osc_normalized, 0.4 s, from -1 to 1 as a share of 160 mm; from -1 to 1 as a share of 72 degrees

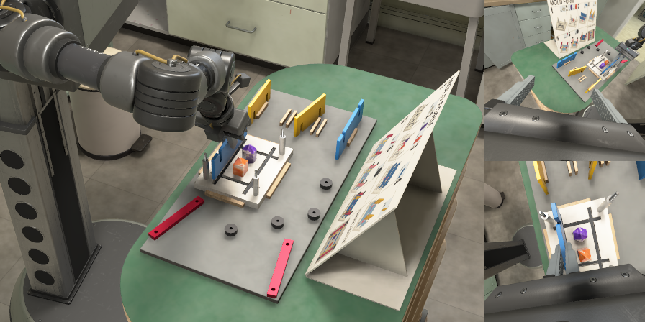R 426 -77 86, 6 36 -93, 99 -16 0, 6. L 510 369 295, 43 -68 -59, -85 -53 0, 110. Base. Camera 821 -1314 1246, -21 70 -68, 96 28 -1

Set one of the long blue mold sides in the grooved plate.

[-0.001, -0.002, -0.004, 0.000, 0.000, 0.000, 1.00, 0.000, 0.000, 0.000, 0.000, 0.000, 0.000, -1.00, 0.000, 0.000, 0.000]
